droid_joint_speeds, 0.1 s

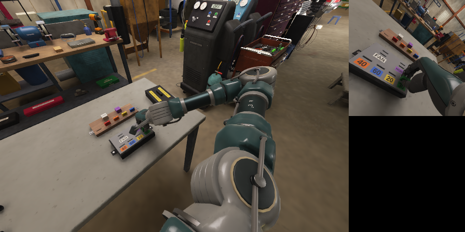R joints 107 89 -127 134 -148 57 -104, 438 -305 57, 12 -2 -99, 98 -18 12, 2, tips 15 38 124, 25 55 126, 5 55 124, -10 43 56, -22 42 51. Torso joints 668. Base. Camera 94 -69 550, 40 -57 -72, -82 -57 0

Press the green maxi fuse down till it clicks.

[-0.08, -0.06, -0.04, -0.05, -0.12, -0.06, 0.11, 1.00, 0.000, 0.000, 0.000, 0.000, 0.000, 0.000, 0.000, 0.000, 0.000, 0.000, 0.000, 0.000, 0.000, 0.000, 0.000, -0.001, 0.000, 0.000, 0.00]
